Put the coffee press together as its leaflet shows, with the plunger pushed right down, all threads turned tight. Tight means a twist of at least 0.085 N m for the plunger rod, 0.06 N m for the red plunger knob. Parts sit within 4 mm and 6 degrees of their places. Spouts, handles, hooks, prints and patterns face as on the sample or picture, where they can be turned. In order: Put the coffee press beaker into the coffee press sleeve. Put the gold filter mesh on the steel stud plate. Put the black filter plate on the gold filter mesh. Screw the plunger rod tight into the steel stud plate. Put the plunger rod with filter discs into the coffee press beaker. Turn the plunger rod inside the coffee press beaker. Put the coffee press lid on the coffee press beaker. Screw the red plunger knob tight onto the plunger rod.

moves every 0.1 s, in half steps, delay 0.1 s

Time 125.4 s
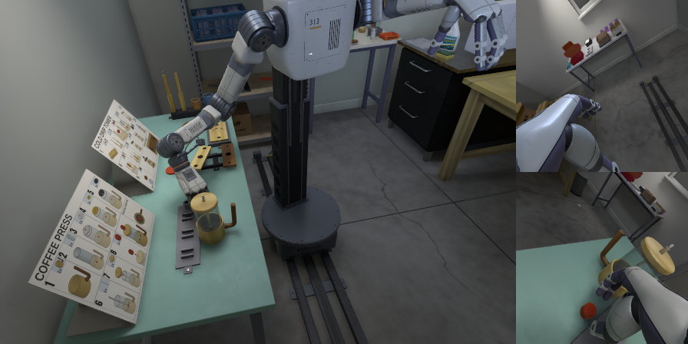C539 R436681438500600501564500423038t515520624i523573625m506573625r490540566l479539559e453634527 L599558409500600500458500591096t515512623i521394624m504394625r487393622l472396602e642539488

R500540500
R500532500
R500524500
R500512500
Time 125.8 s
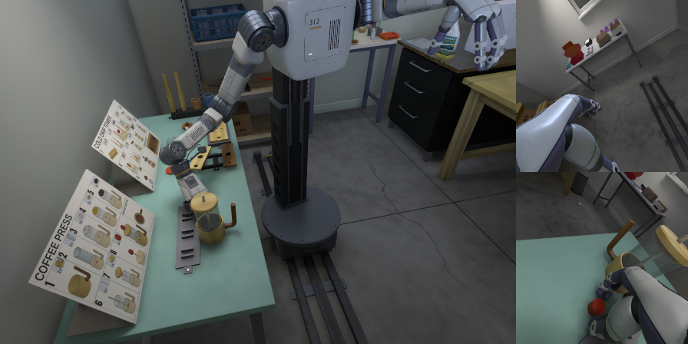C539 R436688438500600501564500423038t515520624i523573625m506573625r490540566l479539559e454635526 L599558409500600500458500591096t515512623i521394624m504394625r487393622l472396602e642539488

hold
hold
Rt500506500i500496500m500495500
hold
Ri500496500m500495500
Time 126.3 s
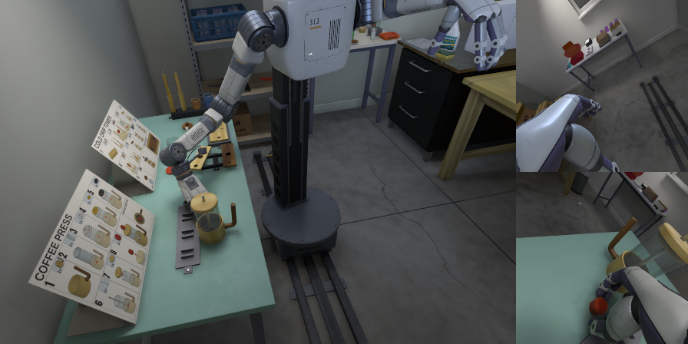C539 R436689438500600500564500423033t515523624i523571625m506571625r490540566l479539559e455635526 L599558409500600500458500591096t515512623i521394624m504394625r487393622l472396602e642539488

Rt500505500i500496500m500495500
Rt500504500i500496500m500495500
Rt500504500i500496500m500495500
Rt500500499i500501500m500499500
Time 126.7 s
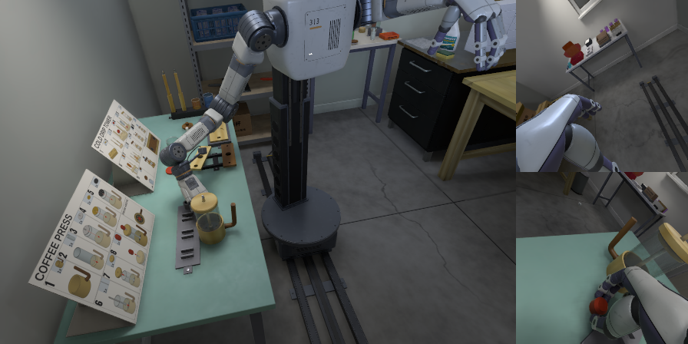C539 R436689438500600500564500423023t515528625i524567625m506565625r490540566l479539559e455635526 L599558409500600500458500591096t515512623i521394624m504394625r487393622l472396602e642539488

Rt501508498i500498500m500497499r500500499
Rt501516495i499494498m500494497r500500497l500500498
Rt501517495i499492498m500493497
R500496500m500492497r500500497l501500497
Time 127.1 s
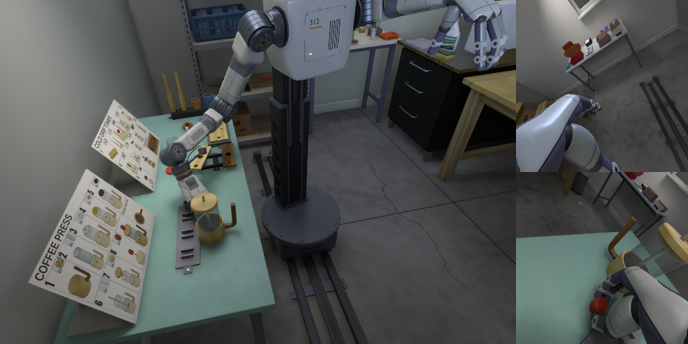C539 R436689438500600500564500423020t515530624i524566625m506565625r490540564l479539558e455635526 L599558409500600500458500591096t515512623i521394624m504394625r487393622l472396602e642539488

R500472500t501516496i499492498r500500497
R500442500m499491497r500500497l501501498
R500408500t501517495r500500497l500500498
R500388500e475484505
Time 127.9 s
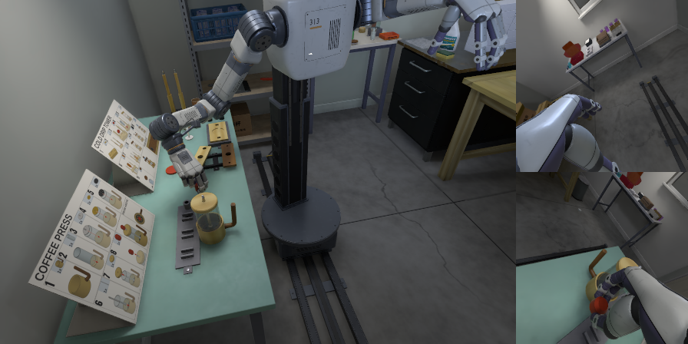C539 R437659437499600500567500426019t515530624i524565625m506564625r491540558l479540553e447631526 L599558409500600500458500591096t515512623i521394624m504394625r487393622l472396602e642539488

R517432452501460498500
R519450450501458498500r499501499l500501499
R519460450500458500500
R519462450500458500500
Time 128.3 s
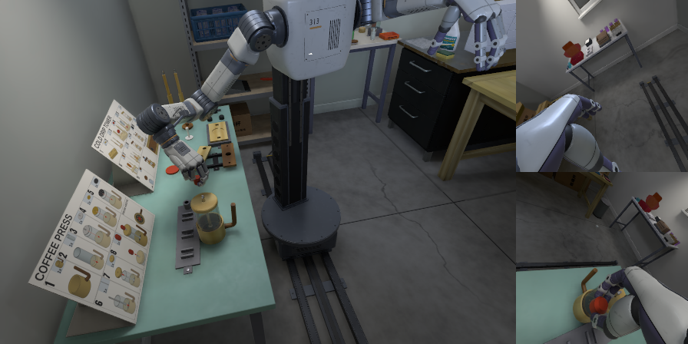C539 R440646428500600500585500447019t515530624i524566625m506564625r490541557l478541552e437624514 L599558409500600500458500591096t515512623i521394624m504394625r487393622l472396602e642539488

R517462452500458500500r500501499e454448429
R517462452500458500500e452438430
R517466452500458500500e464440428
R517476452499460497500e473442432
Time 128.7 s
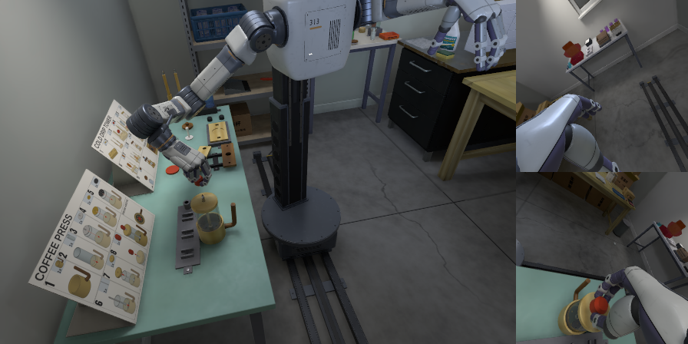C539 R444638418499600500596501474019t515530624i524566625m506564625r490542556l478541551e428615499 L599558409500600500458500591096t515512623i521394624m504394625r487393622l472396602e642539488

R513504466499472497500e479454455
R506530480500484500500e489474481
R502532494e498496496
hold
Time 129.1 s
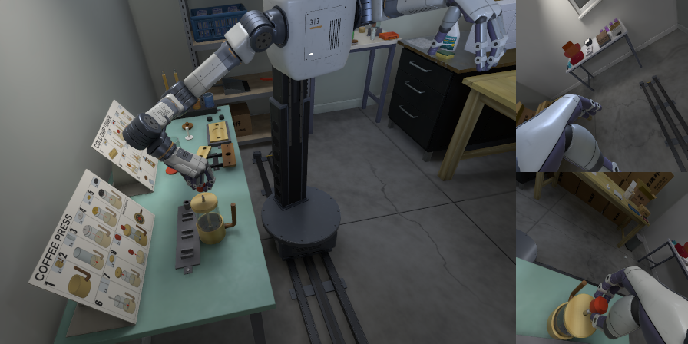C539 R446640412500600501600500491019t515530624i524566625m506564625r490542556l478541551e424606489 L599558408500600500458500591096t515512623i521394624m504394625r487393622l472396602e642539488

hold
hold
hold
R500506500
R498512499
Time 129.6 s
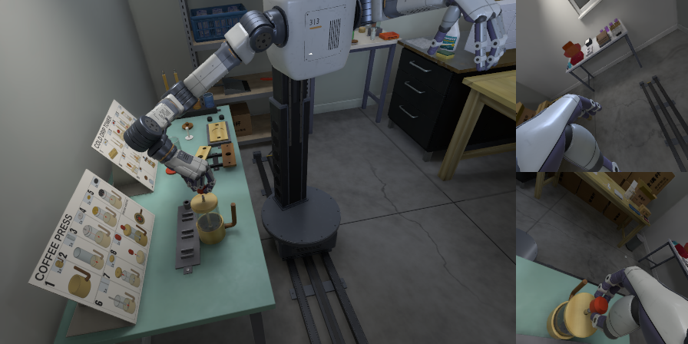C539 R446641412500600500600500491019t515530624i524566625m506564625r490542556l478541551e424606489 L599558409500600500458500591096t515512623i521394624m504394625r487393622l472396602e642539488

R497514501
R498512499
R501512498
R502512497
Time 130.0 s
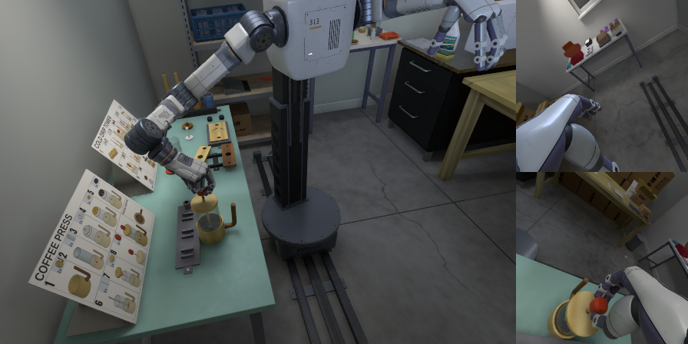C539 R446643412500600500600500491019t515530624i524566625m506564625r490542556l478541551e424607489 L599558409500600500458500591096t515512623i521394624m504394625r487393622l472396602e642539488

R501510498
R500510500
R500510500
R500508500
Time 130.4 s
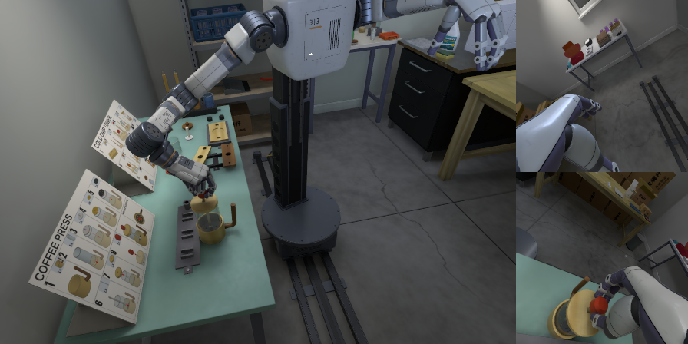C539 R446645411500600500600500491019t515530624i524566625m506564625r490542556l478541551e425607489 L599558409500600500458500591096t515512623i521394624m504394625r487393622l472396602e642539488

R500506500
hold
hold
R500508500500544500500t502524491i498488497m500488495r500501500
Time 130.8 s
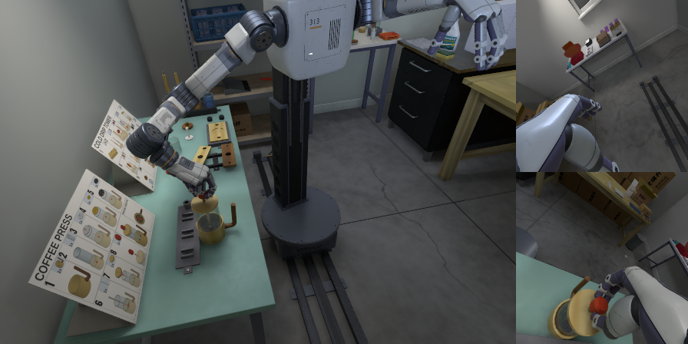C539 R446646411500600500600500491019t515530624i524565625m506564625r490542556l478541551e425607489 L599558409500600500458500591096t515512623i521394624m504394625r487393622l472396602e642539488

R499508502500590500500t502526490
R498510503500616500500i498487496
R498510503500620500500m499487495
R497510501500622500500
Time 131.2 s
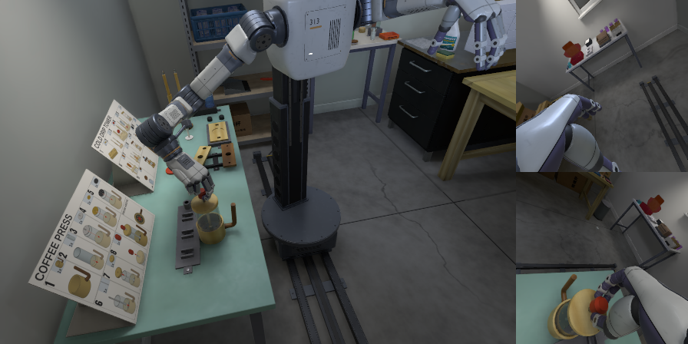C539 R446646412500600500579500439019t515531624i524565625m506564625r490543556l478541551e427614500 L599558409500600500458500591096t515512623i521394624m504394625r487393622l472396602e642539488

R497512501500624500500e553556561
R498512499500622500500e566562538
R500512500500620500500e575564513
R500512500500620500500e580562488
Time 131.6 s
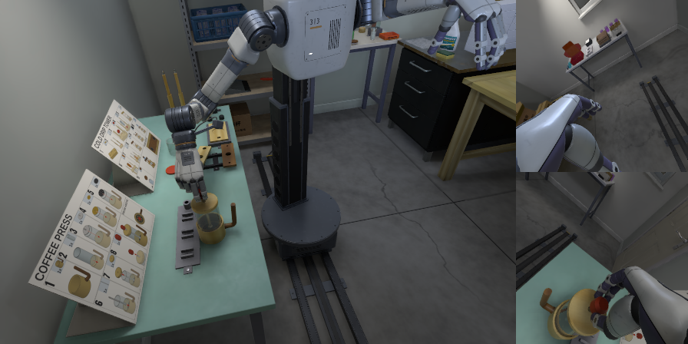C539 R446646412500600500510500400018t515530624i524565625m505564625r490543556l478541551e437625512 L600558409500600500458500591096t515512623i521394624m504394625r487393622l472396602e642539488

R500512500500622500500
R500510500500624500500
R500510500503624499500
R500512500503622499500
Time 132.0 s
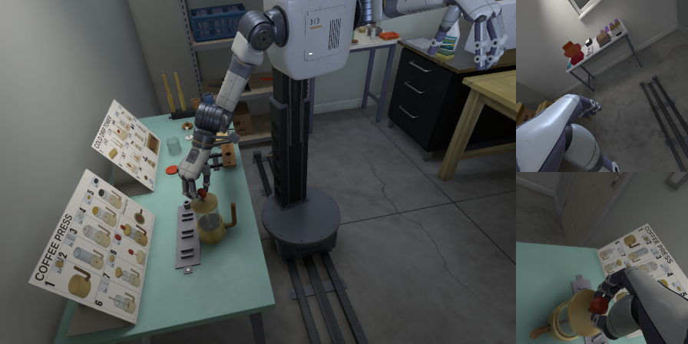C539 R446646412500600499434499424018t515530624i524565625m505564625r490543556l478541551e452636506 L600558409500600500458500591096t515512623i521394624m504394625r487393622l472396602e642539488

R500512500503620499500
R498510499502612501500e613518405
R498510499502602501500e658510398
R501512498503600499500e681492392
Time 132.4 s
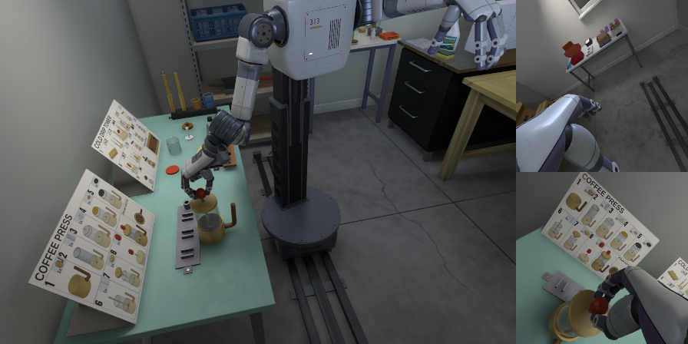C539 R446646412500600499400500492019t515530624i524565625m505563624r490543556l478541551e470641488 L599558409500600500458500591096t515512623i521394624m504394625r487393622l472396602e642539488

R504512501503608499500e674458382
R503512499503618499500e649428373
R503512499503622499500e617402369
R501512498503622499500t504527490i497488496e580384371
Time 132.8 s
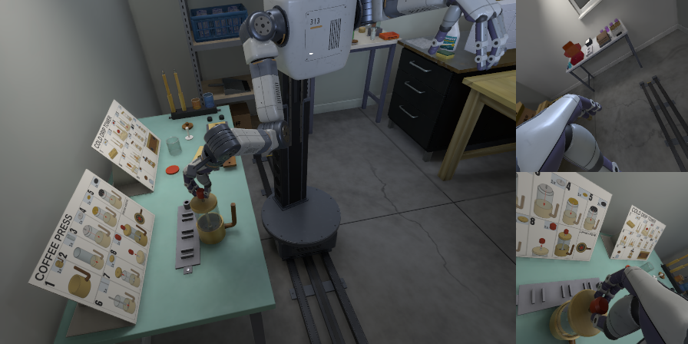C539 R446646412500600498421501561018t514530624i524564625m505563624r490543556l478541551e503634465 L600558409500600500458500591096t515512623i521394624m504394625r487393622l472396602e642539488

R503512499503620499500e546370379
R504512498503598499500e517388406
R504512498503556499500e504432447
R503512499503520499500
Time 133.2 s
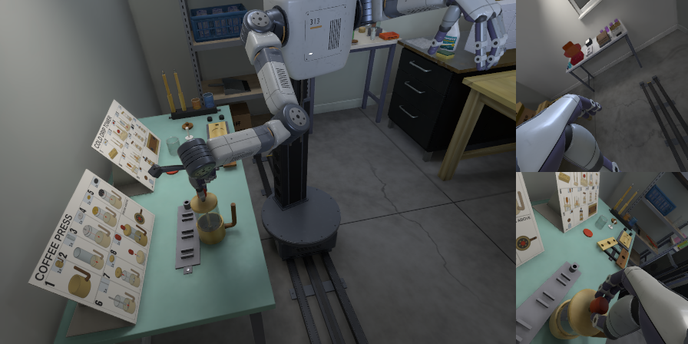C539 R446646412500600499481501598019t515530624i523565625m505563624r490543556l478541551e514611442 L599558409500600500458500591096t515512623i521394624m504394625r487393622l472396602e642539488

hold
hold
hold
R498506499t502522492i499490497m500491496
R498500499t501508498i500496499m500496499e506488494
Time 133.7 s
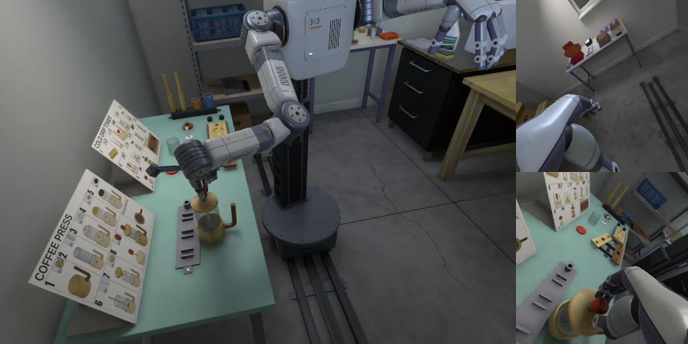C539 R447646412500600500484500599019t515530624i523565625m505563624r490543556l478541551e514608440 L599558409500600500458500591096t515512623i521394624m504394625r487393622l472396602e642539488

R498490499t500499500i500501500m500501500e509480489
R500480500500494500500t500497500i500503500m500503500e518476490
R500480500500456500500t500496500i499505500m500505500e541496510
R501490503500414500500t500494500i500506500m500506500r500498504l500499503e554538545
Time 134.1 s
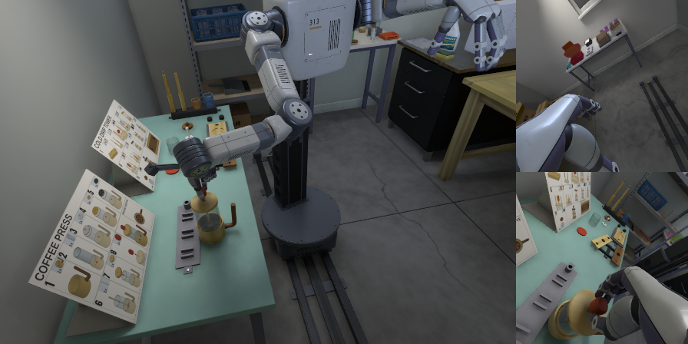C539 R446644412500600500481500598024t515527624i523568625m505566625r490543556l478541551e515605438 L599558408500600500458500591096t515512623i521394624m504394625r487393622l472396602e642539488

R499498504500388500500i500503500m501504500r500499504e535594585
R498500503499384502500t500497500r500497504l501497504e493628613
R497500501499382502500r500499505l501499504e450636627
R498502499500380500500r500499505l500500504e419622631
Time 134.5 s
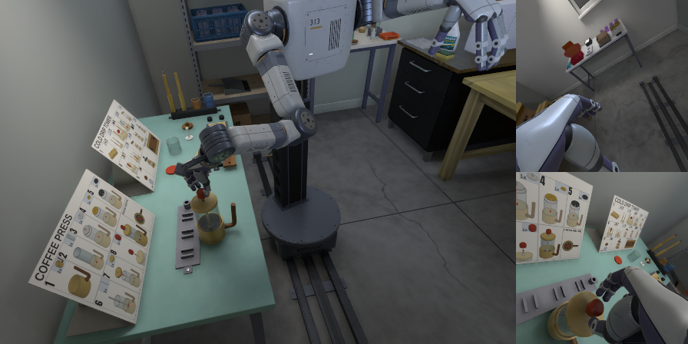C539 R446643412500600499420500560034t515522624i523572625m506571625r490540561l479539555e521619452 L600558409500600500458500591096t515512623i521394624m504394625r487393622l472396602e642539488

R500502500501380498500r500501503e424592615
R502502501501380498500r500500502l500500502
R500500500500382500500e449544584
R498498499498382499500r500500501
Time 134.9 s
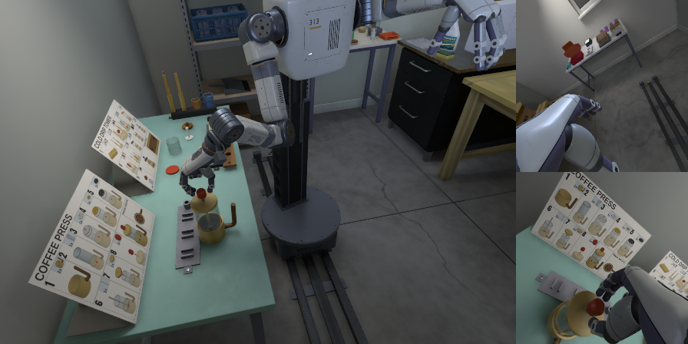C539 R446643412500600501401500483034t515522624i523572625m506571625r490540565l478539559e508638474 L599558409500600500458500591096t515512623i521394624m504394625r487393622l472396602e642539488

R496498499498382499500
R496500499498380499500
R494500498498382499500
R496498499498382499500
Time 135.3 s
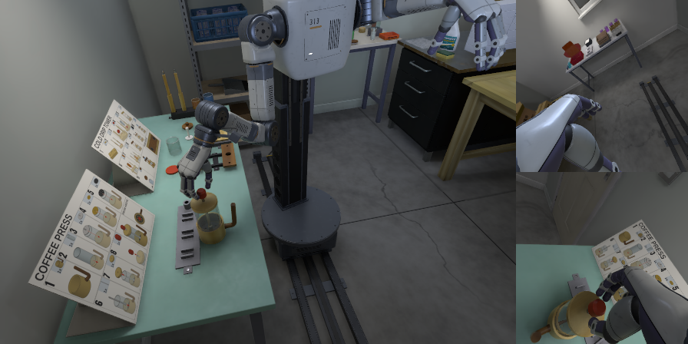C539 R446644412499600501444500417034t515522624i523572625m506571625r490540566l478539559e494644487 L599558409500600500458500591096t515512623i521394624m504394625r487393622l472396602e642539488

R496498499499382497500
R497500498499382497500
R495498497499382497500e377466501
R495498497499382497500e349446515
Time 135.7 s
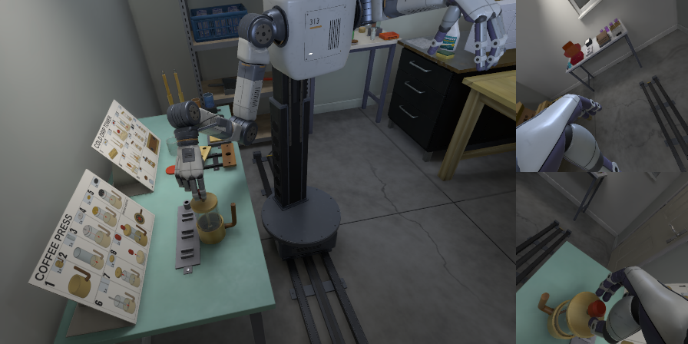C539 R447644412499600501522501402034t515522624i523572625m506571625r490540566l478539559e473642492 L599558409500600500458500591096t515512623i521394624m504394625r487393622l472396602e642539488

R496498499499382497500e326418520
R496498499499382497500e334396505
R496496499501384496500e364386477
R498496496499382497500e385372453
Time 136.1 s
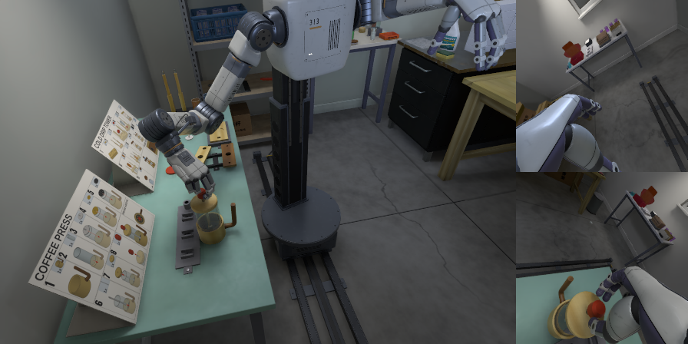C539 R446644412499600500585501448034t515522624i523572625m506571625r490540566l478539559e443629495 L599558409500600500458500591096t515512623i521394624m504394625r487393622l472396602e642539488

R498496496501382498500e403360436
R498496496501392498500e430366428
R495496497501430498500
hold
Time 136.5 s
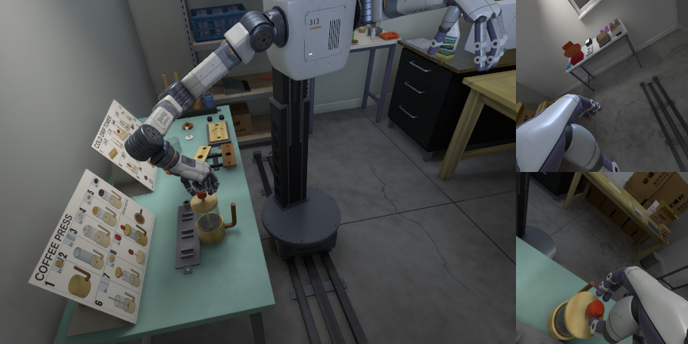C539 R447644412499600500598500522034t515522624i523572625m506571625r490540566l478539559e424603484 L599558408500600500458500591096t515512623i521394624m504394625r487393622l472396602e642539488

R497498501498494499500
hold
hold
hold
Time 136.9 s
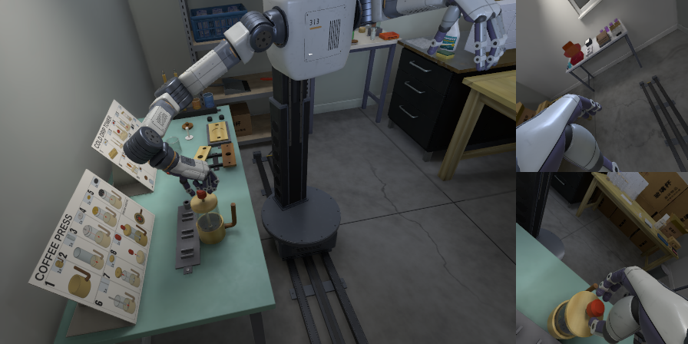C539 R446643412500600500596500528034t515522624i523572625m506571625r490540566l478539559e423599481 L599558409500600500458500591096t515512623i521394624m504394625r487393622l472396602e642539488

R501500498t500504500i501497500m500496500
R501502498
R501502498t500504500m500496500
Rt500504500i500497500m500496500
